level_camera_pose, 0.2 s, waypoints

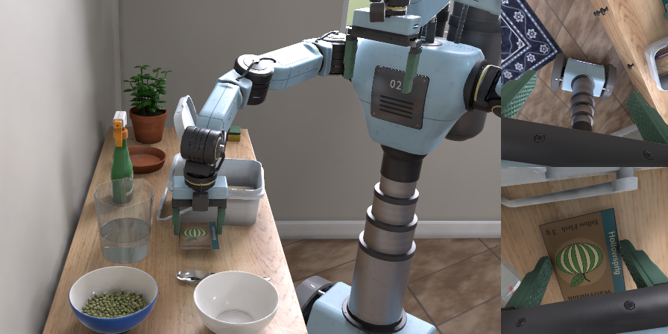R -75 636 1079, -2 99 13, 99 0 13, 82. L 254 272 1041, 0 100 0, -78 0 62, 110. Camera 678, 3 41 91, 100 -6 0
R481659520498599513599500513082 L564568510500600500422500562110

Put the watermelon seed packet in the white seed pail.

R485646518497599513596499526077
